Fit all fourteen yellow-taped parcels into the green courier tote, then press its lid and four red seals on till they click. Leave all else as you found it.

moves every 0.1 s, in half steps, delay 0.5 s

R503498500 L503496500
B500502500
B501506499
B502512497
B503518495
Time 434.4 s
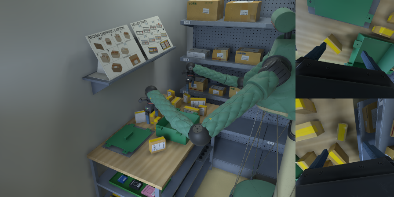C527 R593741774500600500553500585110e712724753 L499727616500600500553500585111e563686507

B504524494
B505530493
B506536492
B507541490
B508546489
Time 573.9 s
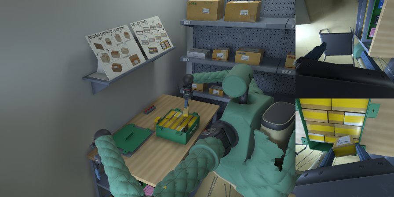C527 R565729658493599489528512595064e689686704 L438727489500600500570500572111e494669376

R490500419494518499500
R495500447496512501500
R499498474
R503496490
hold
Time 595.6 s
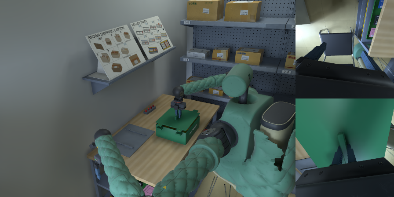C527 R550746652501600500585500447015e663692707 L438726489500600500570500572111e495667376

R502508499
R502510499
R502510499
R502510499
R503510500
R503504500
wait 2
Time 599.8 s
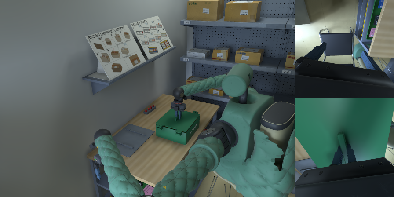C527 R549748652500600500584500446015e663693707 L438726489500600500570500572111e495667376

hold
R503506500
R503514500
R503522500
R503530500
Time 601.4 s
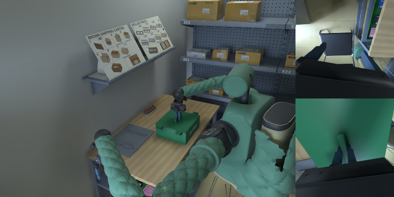C527 R549750652499600500585500447016e663695707 L438727489500600500570500572111e494668377

hold
R503502500
R503496500
hold
R504496499
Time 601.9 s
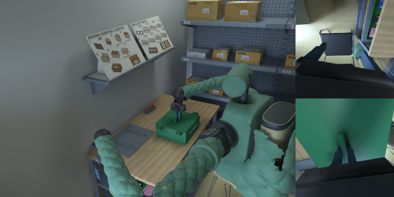C527 R549750652499600500585500447016e663695707 L438726489500600500570500572111e494668376

hold
hold
hold
hold
R503492500502500499500
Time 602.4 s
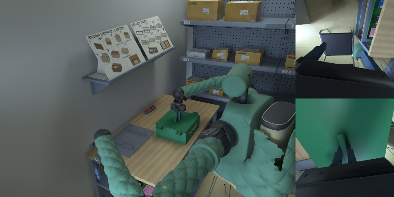C527 R549750652500600500585500447015e664695707 L438726489500600500570500572111e494667376

R503488500
R503484500e491490501
R504486502e493492500
R504490502e496496501
Re496498501
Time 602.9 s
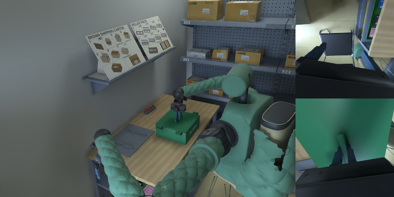C527 R549750652500600500584500446015e663695707 L438726489500600500570500572111e495667376

hold
R501496502
hold
hold
hold
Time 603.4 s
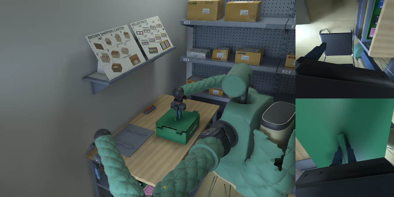C527 R550748652500600501585500447015e663693707 L438726489500600500570500572111e495667376

R504502499
R504508499
R503514500
R503512500
R503508500500498500500
hold
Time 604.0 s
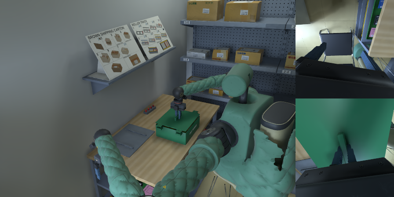C527 R549748652500600501585500447015e663693707 L438726489500600500570500572111e495667376

R503498500500500500500
hold
hold
R502506499
R503514498
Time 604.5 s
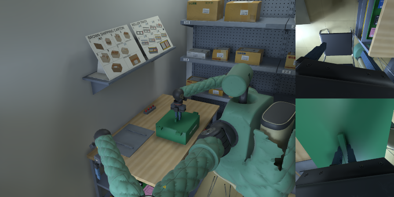C527 R550751652501600501585500447015e663694707 L438726489500600500570500572111e495667376

R504522499
R504528499
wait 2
R503522500
R503516500
R503510500
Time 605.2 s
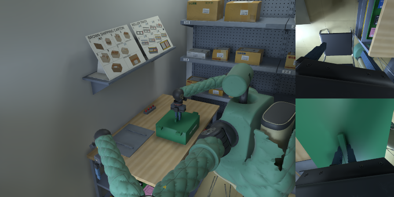C527 R550751652501600501585500447015e663695707 L438726489500600500570500572111e494667376

R503504500
hold
hold
R503500500
R503496500
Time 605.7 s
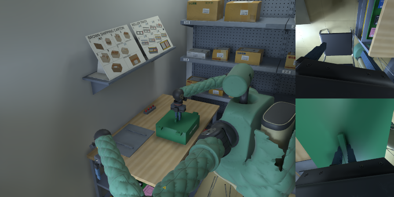C527 R550751652501600501585500447016e663695707 L438727489500600500570500572111e494667376

hold
hold
hold
hold
hold
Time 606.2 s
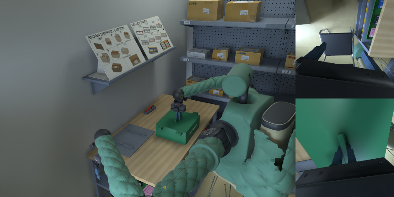C527 R550751652501600501585500447015e663695707 L438726489500600500570500572111e494667376

R503494500
hold
hold
hold
hold
R503496500501500502522
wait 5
R502490499
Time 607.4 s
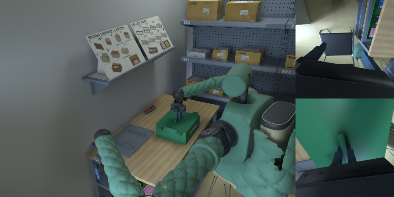C527 R550751652501600501585500447015e663695707 L438726489500600500570500572111e495667376

R502472499
R497456510
R488448525e486474500
R471456550e481480501
R452474575e474486501
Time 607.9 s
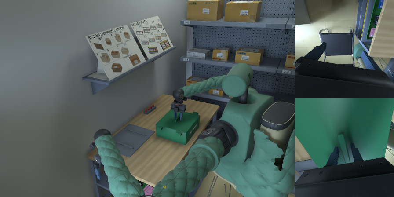C527 R550750652500600502585501447037e663694707 L438726489500600500570500572111e495667376

R442494595e468500500
R438496603498500501500e460500499
R438498603e460504499
R440498599e453502499 Le489510508
R438498600e447500498
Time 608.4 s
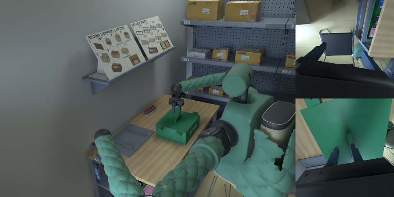C527 R545741659500600502585501447037e662690707 L438726489500600500570500572111e495667376

R436498601e439502496
R436496601e438502495
R438498600e437500493
R438498603e425500491
R439498601e421498489
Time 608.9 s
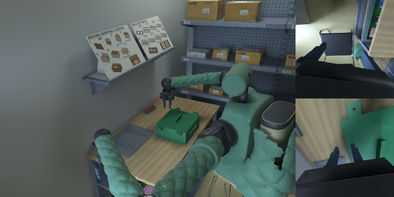C527 R527741688500600500585500447037e652689707 L438727489500600500570500572111e495668376

R436500601
R437496598501500502500
R438506600
R441522597e400508472
R450548579
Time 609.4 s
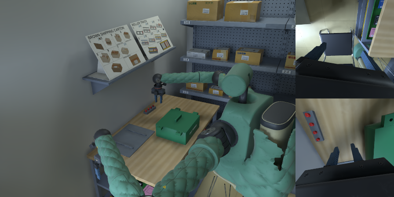C527 R511741714501600500585499447037e637689705 L438727489500600500570500572111e495668376

R468576552
R485584528
R498564511
R501536502
R503516498
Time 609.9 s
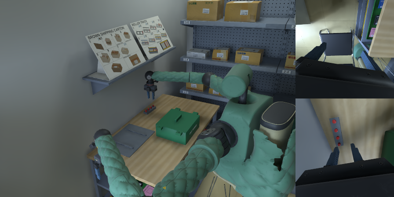C527 R495745737500600499585499447037e617690701 L438726489500600500570500572111e495667376

hold
hold
hold
hold
hold
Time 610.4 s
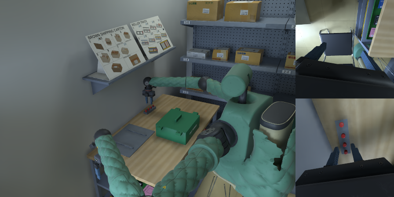C527 R493760741500600500585500447037e613697699 L438726489500600500570500572111e495667375

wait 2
R509508509
R514522517e485510493
R519544523e487520492
R520556525e484526492
R514554517
R507536510
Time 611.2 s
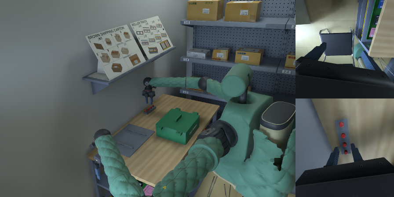C527 R493760741500600500585500447037e613697699 L438726489500600500570500572111e495667376

R504518502
hold
hold
R503498498500500500469
hold
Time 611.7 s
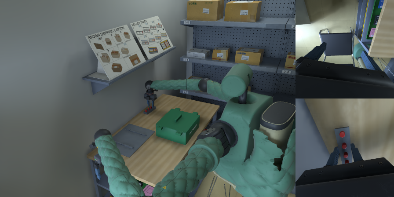C527 R496772746500600500585500447037e613702698 L438726489500600500570500572111e495668376

hold
hold
hold
hold
R503482500500500500493
